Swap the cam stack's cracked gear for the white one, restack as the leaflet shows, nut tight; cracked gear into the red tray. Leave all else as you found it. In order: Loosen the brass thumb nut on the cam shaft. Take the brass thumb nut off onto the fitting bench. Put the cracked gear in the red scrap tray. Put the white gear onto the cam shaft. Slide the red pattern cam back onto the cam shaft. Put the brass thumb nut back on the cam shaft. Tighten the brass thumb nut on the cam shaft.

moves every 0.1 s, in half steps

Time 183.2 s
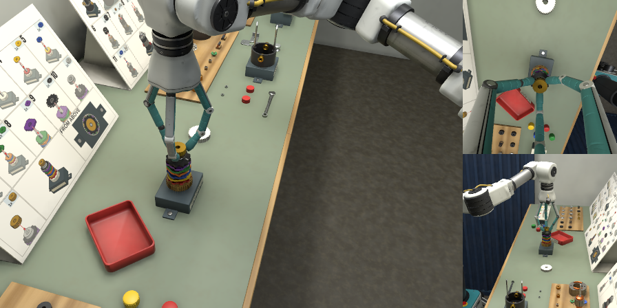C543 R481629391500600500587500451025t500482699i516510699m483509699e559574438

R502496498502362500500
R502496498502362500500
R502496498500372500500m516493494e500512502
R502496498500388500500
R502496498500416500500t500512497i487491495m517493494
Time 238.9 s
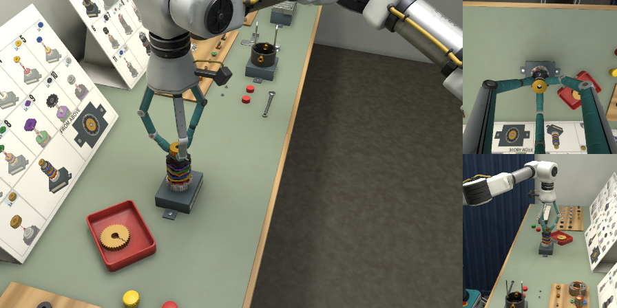C543 R481629391502600501432502427024t500481699i515509698m484509699e560564435

R502498498502642502500e508482498
R502498498502642502500
R502498498502642502500e510474496
R502498498500642502500
R502498498500642502500
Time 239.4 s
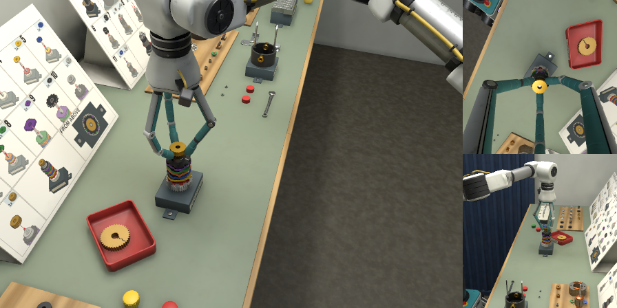C543 R481629391501600501404501529024t500482699i515509698m484509699e561559435

R502498498500644502500e506476494
R502498496500644502500
R502498496500642502500
R502498496500642500500e506476492
R502498496500642500500
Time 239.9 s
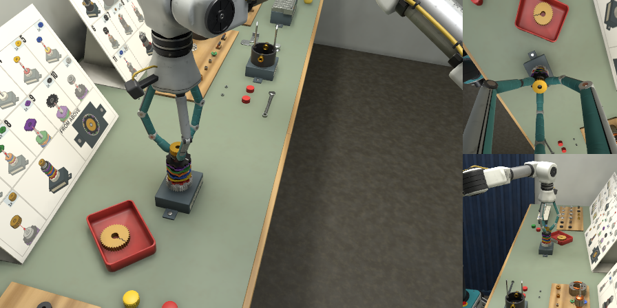C543 R481629391500600500474500596024t500482699i515509698m484509699e563554434

R502498496500640500500
R502498496500624500500i469486486m529479485e504478490
R502498496500604500500
R502498496500568500500
hold
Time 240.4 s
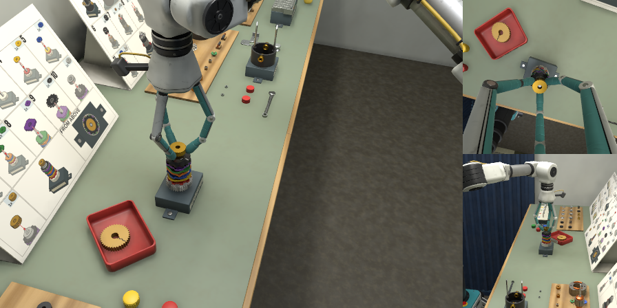C543 R481629391500600500546500589024t500482699i515510698m484509699e564549431

hold
hold
hold
hold
R502498496502492500500t500512496i484492494m515489494
R502498496502480500500t500501500i500500501m500500501
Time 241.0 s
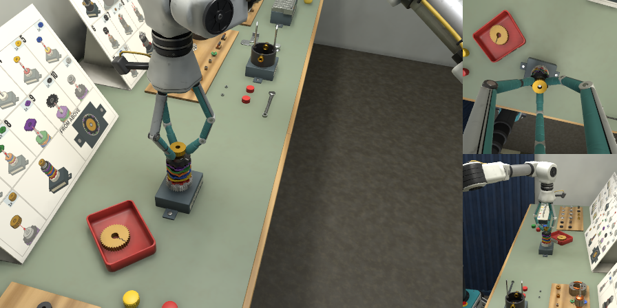C543 R481629391500600500549500587024t500482699i515510698m484509699e564549431

R502498496500454500500t500499500i501500500m499500500
R502498496500428500500t500498500i501500500m499501500e498520510
R502498498500400500500t500498500i501500499m499501499
R500496496500380500500t500498500i501500500m498502500e498526512
R502496496500368500500i501500500
